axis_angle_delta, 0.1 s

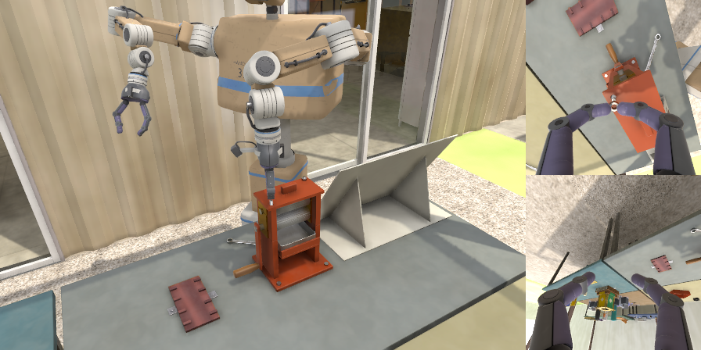R 400 -334 337, 53 7 -84, -24 97 -7, 54, tips 0 -35 146, 0 35 146. L 497 216 285, 0 0 -100, -87 -50 0, 7, tips 0 13 130, 0 -11 130. Base. Camera 1208 592 788, -76 -42 -49, -46 89 -5

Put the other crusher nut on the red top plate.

right position: 0.0 0.0 0.0; gripper: 5.4; thumb: 0.0 0.0 0.0; index: 0.0 0.1 0.0
left position: -0.2 0.0 0.0; gripper: 0.0; thumb: 0.0 -0.3 -0.2; index: 0.0 0.3 -0.2
base: 0.0 0.0 0.0
